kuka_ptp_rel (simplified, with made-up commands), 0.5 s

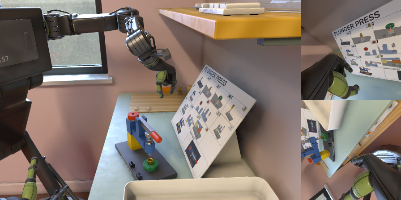R joints 21 32 -12 69 -80 97 -124, 417 -189 102, -41 90 17, 33 32 -89, 96, tips 15 -12 123, 21 106 124, 4 106 125, -13 107 122, -28 104 102. L joints 94 33 -103 89 62 -104 125, 548 252 207, 0 5 -100, -33 -94 -5, 24, tips 15 -19 125, 16 -73 126, 6 -44 74, -10 -41 66, -22 -39 60. Torso joints 458. Base. Camera 888 -500 504, -45 82 -37, 88 47 -3

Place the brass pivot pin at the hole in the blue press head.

R: PTP_REL {A1 0.06, A2 -0.11, A3 -0.09, A4 -0.41, A5 -0.11, A6 -0.03, A7 -0.34}
L: PTP_REL {A1 -1.18, A2 17.78, A3 -1.68, A4 10.17, A5 -7.01, A6 2.68, A7 7.61}
L: GRIP(8.2)
L: SET_thumb({thumb_x 0.3, thumb_y -6.7, thumb_z -0.8})
L: SET_index({index_x -0.4, index_y 1.7, index_z -0.5})
L: SET_middle({middle_x 0.5, middle_y 0.1, middle_z -1.0})
L: SET_ring({ring_x 0.0, ring_y 0.6, ring_z -1.0})
L: SET_little({little_x 0.4, little_y 0.0, little_z -1.2})
SET_torso({t1 1.8})
